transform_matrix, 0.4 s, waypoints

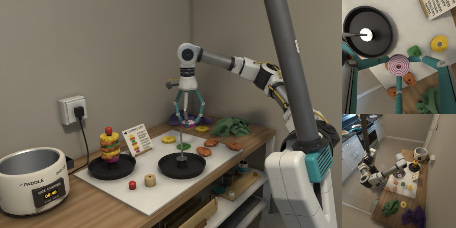R 623 -206 975, 0 0 -100, 46 -89 0, 53, tips 0 -33 199, 28 16 199, -28 17 199. Base. Camera -104 776 1411, 61 -73 -31, -77 -63 -4
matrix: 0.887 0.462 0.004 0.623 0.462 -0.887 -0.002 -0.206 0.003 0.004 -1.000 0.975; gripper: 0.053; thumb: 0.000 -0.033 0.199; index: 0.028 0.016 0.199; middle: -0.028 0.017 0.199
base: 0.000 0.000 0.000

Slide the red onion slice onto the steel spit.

matrix: 0.887 0.461 0.000 0.575 0.461 -0.887 0.001 -0.101 0.001 -0.001 -1.000 1.022; gripper: 0.039; thumb: 0.000 -0.027 0.198; index: 0.020 0.011 0.197; middle: -0.019 0.011 0.197
